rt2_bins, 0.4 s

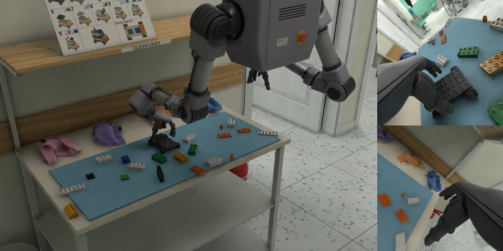R 330 -310 237, 0 0 -100, 100 0 0, 96, tips 15 -12 123, 26 105 124, 5 106 125, -16 106 122, -40 102 103. L 451 152 59, 1 0 -100, -1 100 0, 81, tips 14 1 124, 25 -95 125, 5 -95 126, -11 -40 65, -27 -38 58. Base. Camera -950 1037 935, 72 -53 -44, -60 -80 -1

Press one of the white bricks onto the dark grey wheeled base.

0 128 128 128 128 128 128 0 128 128 128 128 128 128 128 128 128 128 128 128 128 128 128 128 144 135 129 129 170 34 128 128 128 128 128 128 128 128 128 128 128 129 128 129 129 128 128 128
